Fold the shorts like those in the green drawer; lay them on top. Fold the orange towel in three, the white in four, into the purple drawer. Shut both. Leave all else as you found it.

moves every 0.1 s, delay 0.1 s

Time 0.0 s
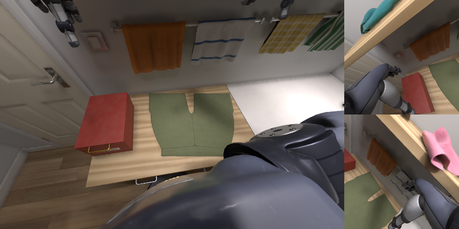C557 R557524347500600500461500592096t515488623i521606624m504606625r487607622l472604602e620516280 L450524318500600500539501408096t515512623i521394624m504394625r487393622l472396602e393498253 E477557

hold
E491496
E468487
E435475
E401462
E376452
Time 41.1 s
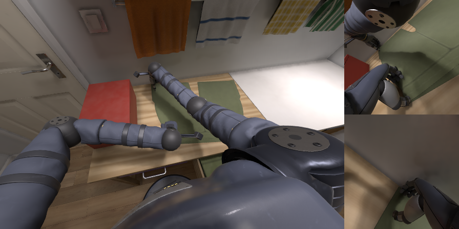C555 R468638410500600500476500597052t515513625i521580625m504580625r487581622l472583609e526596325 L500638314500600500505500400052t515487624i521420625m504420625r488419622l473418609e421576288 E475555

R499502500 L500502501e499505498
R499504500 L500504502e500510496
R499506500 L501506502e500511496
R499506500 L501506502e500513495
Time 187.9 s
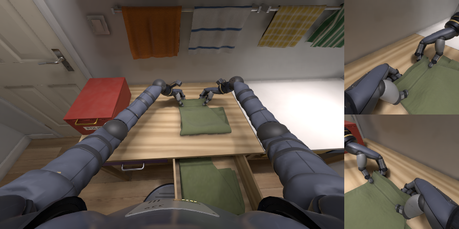C552 R550638382458585468459513590019t515530624i521564626m504564625r487565622l472566610e589593298 L518638381546584470463488408020t515470625i521436625m504436625r487435621l473433609e444598305 E500552

Rt500497500i500503500m500503500r500503500l501503500 Lt500503500i500497500m500497500r500497500l500497500
L500500501
hold
hold
Rt500497500i500503500m500503500r500503500l500503500 Lt500503500i500498500m500497500r500497500l500497500
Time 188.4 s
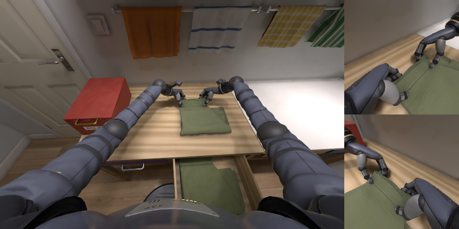C552 R550638382458585468459513590026t515527624i521567626m504567625r487568622l473569610e589593298 L518638381546584470463488408026t515474625i521432626m504433625r487432622l472430609e444598305 E500552

R500500501
L500499501
hold
Rt500497500i500502500m500503500r500503500l500503500 Lt500503500i500497500m500497500r500498500l500497500
R500499500 L499500500
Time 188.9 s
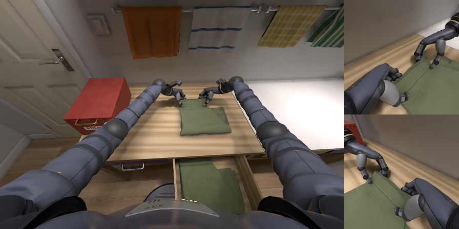C552 R550638382458585468459513590031t515524624i521570626m504570625r487570622l473572610e589593298 L518638381546584470463488408031t515476625i521431626m504430626r487429622l472428609e444597305 E500552

R500499501 Lr500498500
hold
R500500501t501498500i500502500m500501500r500502500l500502500 L499500501t500502500i500498500m500498500r500498500l500498500
R503499504 L497499504
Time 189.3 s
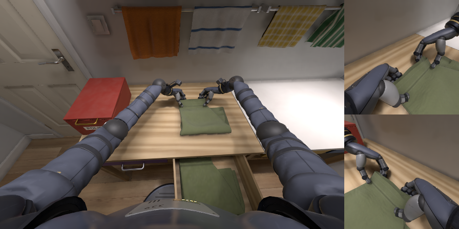C552 R550638383458585468459513590036t514522624i521572626m504573625r487573622l473575610e589593298 L518638382546584470463488408036t515478625i521428626m504428626r487428622l472425609e444597305 E500552

R507497508t500497500i500503500m500503500r500503500l500503500 L494497507t500503500i500497500m500497500r500497500l500497500
R508497510 L491497509
R508497511t500497500i500503500m500503500r500503500l500503500 L490497510t500503500i500497500m500497500r500497500l500497500
R508497510t500497500m500502500 L490496510t500503500
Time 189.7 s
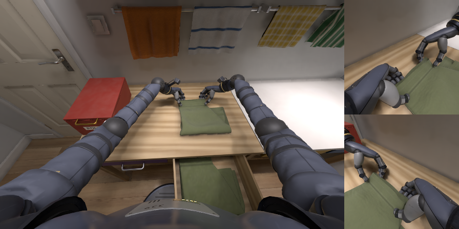C552 R552637386458585468459513590041t515519624i521575626m504575626r487576622l473577610e587590301 L515637384546584470463488408041t515481625i521425626m504425626r487425622l472422609e444595307 E500552

R508495509t500497500i500503500m500503500r500503500l500503500 L491495509t500503500i500497500m500497500r500497500l500497500
R508489507502499500500t500496500i500503500m500503500r500503500l500503500 L491490506502500500500t500504500i500497500m500497500r500497500l500497500
R508482504504500500500i500503500m500503500 L491483503505500500500i500497500r500497500l500497500
R509479502505500500500t500496500i500504500m500504500r500504500l500504499 L490480502506500500500t500504500i500496500m500496500r500496500l500496500
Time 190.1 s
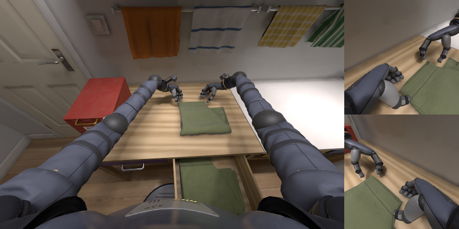C552 R556634390458585469458512590047t515516624i521578626m504578626r487579622l473581610e584584305 L512634388546584471463488408048t515484625i521422626m504421626r487421622l472419609e444593308 E500552

R509479502506500500500 L491479501506500501500t500503500
R509479503506500500500t500496500i500504500m501504500r500504500l500505500 L492479502505500501500t500504500i500496500m500496500r500496500l501497500e485497500
R508482502505500500500l500502500 L492481502505500500500r500497500l500498500
R505488501503500500500l500502500 L495488501l500498500
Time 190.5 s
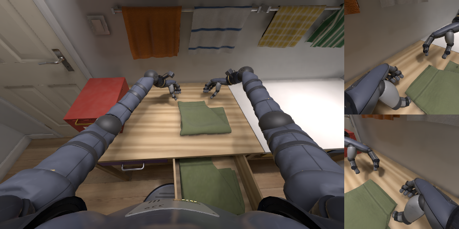C552 R559626391458588476458505591055t515512624i521582626m504582626r487583622l472585609e589584303 L508626389545587478463496407056t515488625i521418626m504418626r487417622l472415609e437593308 E500552

Rm500501500 L498496500
hold
hold
hold
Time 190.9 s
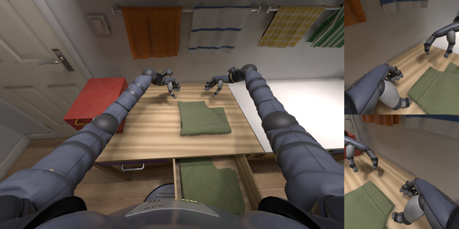C552 R561623391458588478458502591059t515510624i521584626m504584626r487584622l472587609e591584302 L506623390545587481463499407059t515490625i521416626m504416626r487416622l472413609e435593308 E500552

R500500500
hold
R499499501
hold
hold
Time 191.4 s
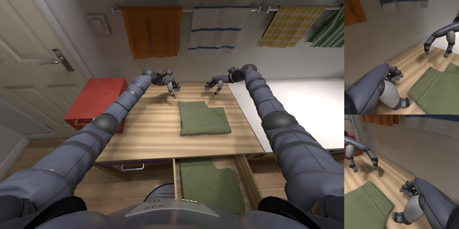C552 R561623392458588478458502591059t515510624i521584626m504584626r487584622l472587609e590584302 L506623390545587481463499407059t515490625i521416626m504416626r487415622l472413609e435593308 E500552

hold
R505500486504501499500t500503500m500499500r500499500l500498500 L501499486503499502500t500497500i500501500m500501500r500501500l500502500
R509499472507502498500t500501500e538523462 L502498472507497504500t500499500i501500500
R512497462509503497500t500503500i500499500r500497500l500497500 L503498462509496505500t500497500i500501500r500503500l500503500
R511496460510502497500t501509499i500495499m500497499r500496500l500497500 L505496460509497505500t501491499i500504499m500503499r500504500l500503500
